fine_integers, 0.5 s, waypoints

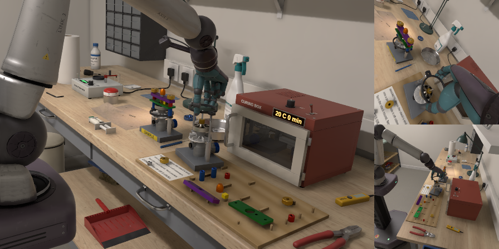R 576 100 171, -1 2 -100, 87 49 0, 75, tips 14 2 124, 23 92 125, 6 92 125, -10 43 56, -22 42 51. Base. Camera -97 -702 456, 58 75 -31, 80 -59 7
57602,9961,17115,-15828,-26975,-178,7508,1437,215,12429,2345,9234,12542,637,9212,12521,-1004,4300,5602,-2211,4221,5084,0,0,0

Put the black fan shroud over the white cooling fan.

57623,9931,16523,-15833,-26972,-177,6007,1637,1515,12529,2268,8635,12581,595,8566,12454,-1020,4284,5592,-2176,4222,5074,2,-3,0
